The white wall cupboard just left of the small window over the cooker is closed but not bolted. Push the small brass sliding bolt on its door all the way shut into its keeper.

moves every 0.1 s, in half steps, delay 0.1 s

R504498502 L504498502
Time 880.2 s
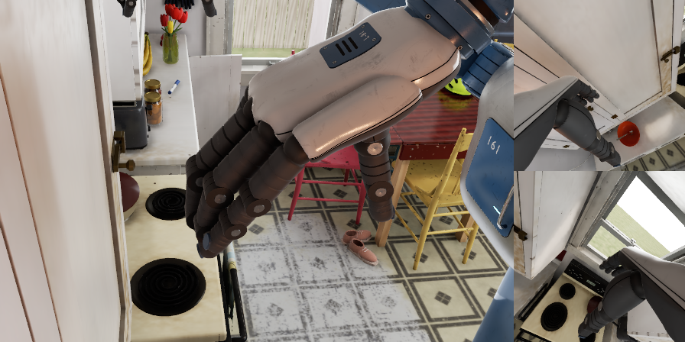C535 R461589514500600500401500485136t521485675i530648677m506649678r482650673l460647646e555581595 L513574344499600500599500516136t521515675i530352677m506351678r482350673l460353646e648543317

L499508514499500503500
L491524533500502507500
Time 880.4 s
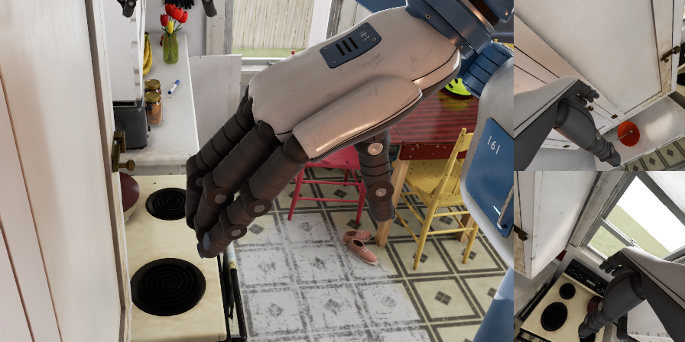C535 R461589514500600500401500485136t521485675i530648677m506649678r482650673l460647646e555581595 L513574344499600500599501516136t521515675i530352677m506351678r482350673l460353646e648543317

L480546558499502510500
L472560576499504514500
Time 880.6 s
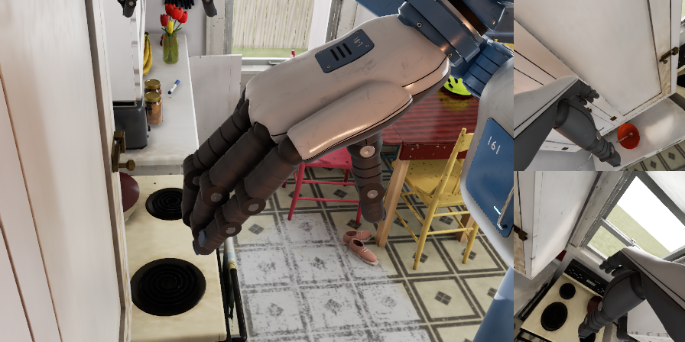C535 R461589514500600500401500485136t521485675i530648677m506649678r482650673l460647646e555581595 L512576346498600500599502515136t521515675i530352677m506351678r482350673l460353646e648543317

L466568589498504517500
L464570590497504518500
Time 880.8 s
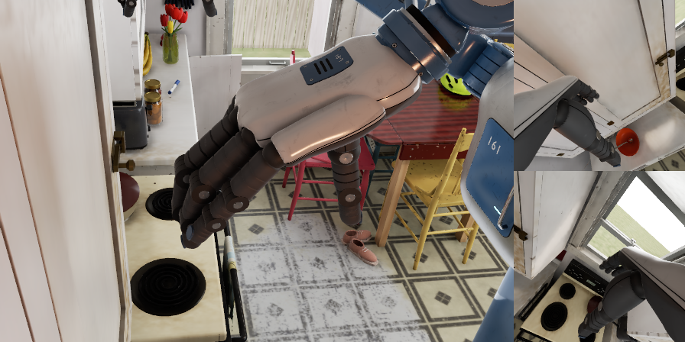C535 R461589514500600500401500485136t521485675i530648677m506649678r482650673l460647646e555581594 L508584355492600499599508514136t521515675i530351677m506351678r482350673l460353646e647543318

L464568590498504517500
L466568589499504519500e450492522
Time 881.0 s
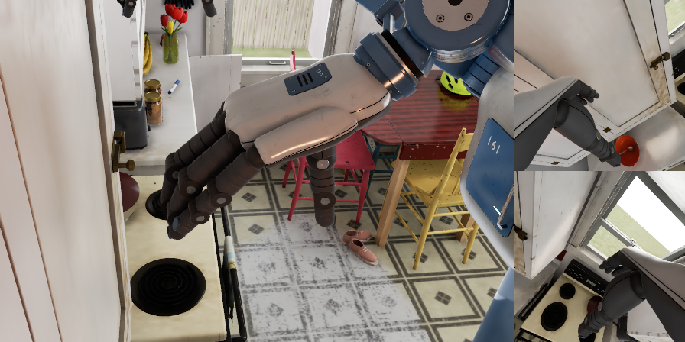C535 R461589514500600500401500485136t521485675i530648677m506649678r482650673l460647646e555581594 L503591364486599498598514513136t521515675i530351677m506351678r482350673l460353646e645542319

L464566590499504519500e437510511
L464568590499504519500e422528501
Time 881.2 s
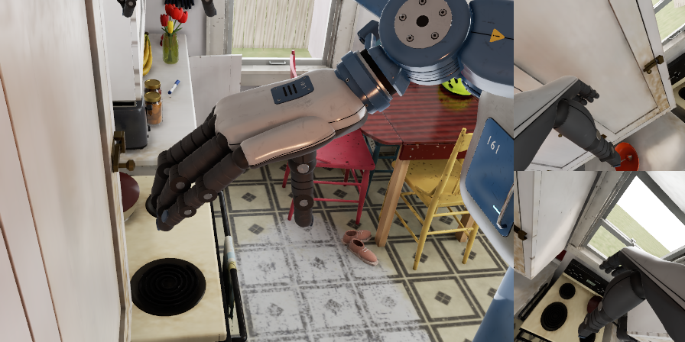C535 R461589514500600500401500485136t521485675i530648677m506649678r482650673l460647646e555581594 L500596371482598498598518512136t521515675i530351677m506351678r482350673l460353646e641540322

L463568588501504518500e413530506
L460568587500504516500e408534509
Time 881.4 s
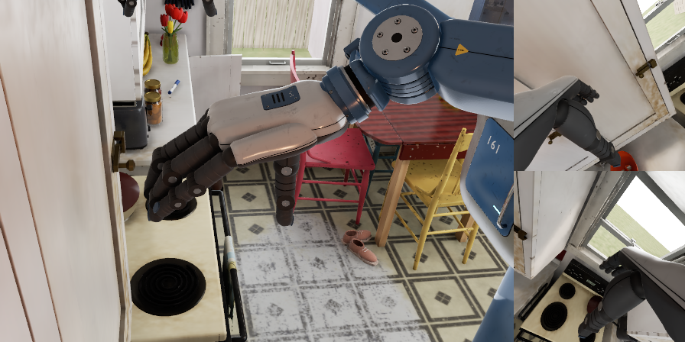C535 R461589514500600500401500485136t521485675i530648677m506649678r482650673l460647646e555581595 L495605382475597497596525510136t521515675i530351677m506351678r482350673l460353646e635542322

R503498498 L460564587500504516500e403536516
L458564588498504517500e405530527
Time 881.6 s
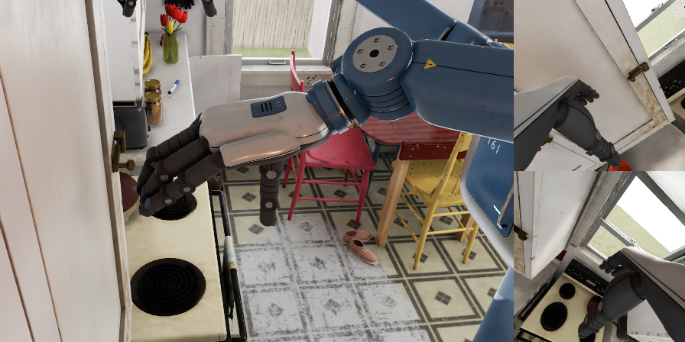C535 R461589514500600500401500485136t521485675i530648677m506649678r482650673l460647646e555581595 L491610388471596497595529509136t521516675i530351677m506351678r482350673l460353646e627545323

L464558585500504516500e406534526
L469550575499504514500e410546519
